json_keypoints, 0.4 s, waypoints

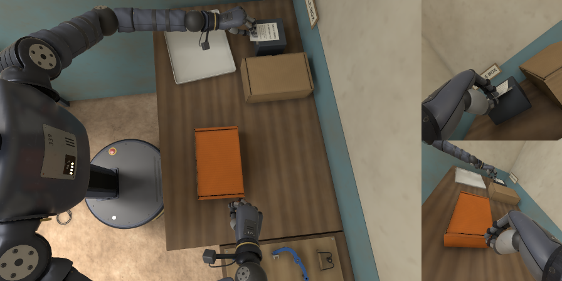R 542 -187 139, -17 26 -95, 41 90 17, 0, tips 15 42 124, 24 50 125, 6 50 125, -10 42 60, -21 40 55. L 701 453 85, 71 -1 -70, -70 2 -71, 1, tips 16 -39 124, 24 -54 125, 7 -56 126, -10 -42 57, -22 -41 52. Base. Camera 474 -149 902, 3 23 -97, 99 -12 0
{"right": {"points": [562.1, -218.3, 253.5, 537.4, -196.3, 137.7, 545.7, -178.4, 141.1], "thumb": [15.2, 41.7, 123.6], "index": [24.1, 50.3, 125.1], "middle": [6.2, 49.8, 125.2], "ring": [-9.5, 41.6, 60.1], "little": [-21.4, 40.5, 55.1]}, "left": {"points": [615.6, 454.5, 169.2, 694.1, 453.0, 77.8, 708.5, 452.6, 92.5], "thumb": [15.8, -39.0, 123.9], "index": [23.8, -53.7, 125.2], "middle": [6.9, -55.6, 125.5], "ring": [-10.3, -42.0, 56.9], "little": [-21.7, -41.2, 51.7]}, "base": [0.0, 0.0, 0.000]}

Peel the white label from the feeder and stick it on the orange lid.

{"right": {"points": [562.9, -218.1, 253.3, 538.0, -196.3, 137.5, 546.4, -178.1, 140.9], "thumb": [15.3, 44.9, 122.9], "index": [23.1, 48.9, 125.0], "middle": [6.1, 47.9, 124.0], "ring": [-9.6, 41.7, 60.0], "little": [-21.2, 40.5, 55.3]}, "left": {"points": [614.1, 453.6, 181.7, 691.8, 452.1, 89.7, 706.0, 451.7, 103.9], "thumb": [16.5, -50.3, 120.1], "index": [22.5, -48.0, 123.2], "middle": [6.2, -47.7, 122.2], "ring": [-10.6, -42.2, 56.7], "little": [-21.3, -41.3, 51.4]}}
